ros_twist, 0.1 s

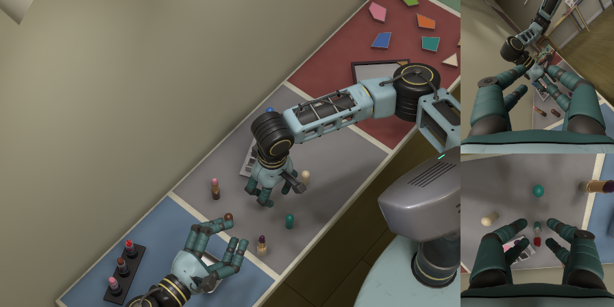R 452 -88 860, 0 0 -100, 9 100 0, 28, tips 19 -22 131, 19 22 131, -19 22 131, -19 -22 131. L 395 99 1010, 0 -100 0, -71 0 -71, 31, tips 19 24 131, 19 -24 131, -19 -24 131, -19 24 131. Base. Camera -62 527 2288, 38 -37 -85, -74 -67 -4

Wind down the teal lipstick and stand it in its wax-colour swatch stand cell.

right_twist: {linear: {x: 0.000, y: 0.003, z: -0.034}, angular: {x: 0.00, y: 0.00, z: 0.00}}
right_gripper: {position: 0.029}
right_thumb: {thumb_x: 0.000, thumb_y: 0.000, thumb_z: 0.000}
right_index: {index_x: 0.000, index_y: 0.000, index_z: 0.000}
right_middle: {middle_x: 0.000, middle_y: 0.000, middle_z: 0.000}
right_ring: {ring_x: 0.000, ring_y: 0.000, ring_z: 0.000}
left_twist: {linear: {x: 0.000, y: 0.000, z: 0.000}, angular: {x: 0.00, y: 0.00, z: 0.00}}
left_gripper: {position: 0.031}
left_thumb: {thumb_x: 0.000, thumb_y: 0.000, thumb_z: 0.000}
left_index: {index_x: 0.000, index_y: 0.000, index_z: 0.000}
left_middle: {middle_x: 0.000, middle_y: 0.000, middle_z: 0.000}
left_ring: {ring_x: 0.000, ring_y: 0.000, ring_z: 0.000}
cmd_vel: {linear: {x: 0.000, y: 0.000}, angular: {z: 0.00}}
